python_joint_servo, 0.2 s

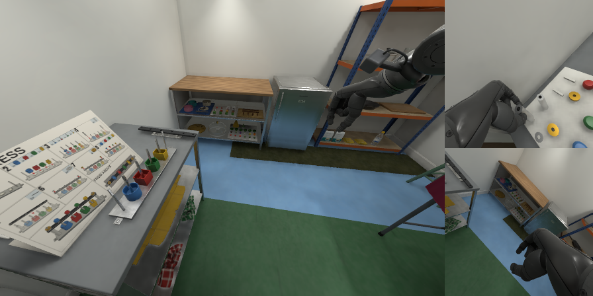R joints 140 71 -104 103 -89 82 -148, 474 -369 324, 0 0 -100, 100 0 0, 12, tips 14 28 125, 15 66 126, 6 43 74, -10 41 66, -22 39 60. L joints 69 80 -51 51 70 -59 31, 456 777 124, 15 -10 -98, -55 -84 0, 5, tips 15 -32 124, 15 -61 126, 6 -44 66, -9 -40 58, -21 -40 53. Torso joints 229. Base. Head -6 33. Camera 132 -7 528, 78 -8 -62, -10 -100 1
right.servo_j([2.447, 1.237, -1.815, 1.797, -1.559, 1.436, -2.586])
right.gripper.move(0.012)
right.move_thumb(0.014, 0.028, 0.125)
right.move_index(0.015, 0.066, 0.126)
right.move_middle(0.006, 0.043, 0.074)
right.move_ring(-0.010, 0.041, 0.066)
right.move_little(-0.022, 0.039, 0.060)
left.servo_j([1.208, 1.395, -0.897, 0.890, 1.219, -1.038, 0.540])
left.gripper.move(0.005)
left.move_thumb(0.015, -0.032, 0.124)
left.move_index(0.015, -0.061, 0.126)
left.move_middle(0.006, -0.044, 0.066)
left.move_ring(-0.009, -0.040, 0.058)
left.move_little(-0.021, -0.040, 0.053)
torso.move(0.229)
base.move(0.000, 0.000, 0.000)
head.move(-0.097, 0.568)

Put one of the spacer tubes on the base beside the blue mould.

right.move_thumb(0.015, 0.028, 0.125)
right.move_little(-0.021, 0.039, 0.059)
left.servo_j([1.197, 1.412, -0.899, 0.933, 1.218, -1.043, 0.572])
left.gripper.move(0.000)
left.move_thumb(0.016, -0.040, 0.122)
left.move_index(0.016, -0.053, 0.123)
left.move_middle(0.006, -0.044, 0.064)
left.move_little(-0.021, -0.041, 0.052)
